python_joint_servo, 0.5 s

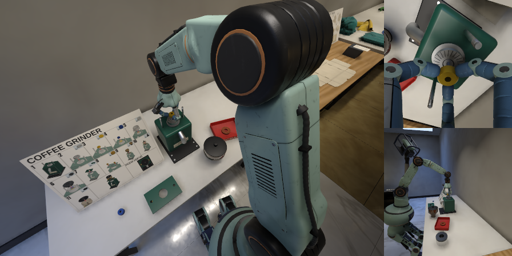R joints -13 19 93 -3 59 1, 480 105 968, 0 -1 -100, 97 22 0, 24, tips 0 -21 132, 17 10 132, -17 10 132. Torso joints 213. Base. Head -22 53. Camera 44 182 1453, 55 -22 -80, -37 -93 0
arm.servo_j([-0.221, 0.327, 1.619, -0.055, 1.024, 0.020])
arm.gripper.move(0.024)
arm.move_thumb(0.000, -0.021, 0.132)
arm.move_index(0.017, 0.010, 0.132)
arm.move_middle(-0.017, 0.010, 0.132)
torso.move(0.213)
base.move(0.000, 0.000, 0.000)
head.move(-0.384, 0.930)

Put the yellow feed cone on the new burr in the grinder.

arm.servo_j([-0.220, 0.341, 1.635, -0.056, 0.994, 0.021])
arm.gripper.move(0.009)
arm.move_thumb(0.000, -0.018, 0.131)
arm.move_index(0.013, 0.007, 0.129)
arm.move_middle(-0.012, 0.008, 0.130)
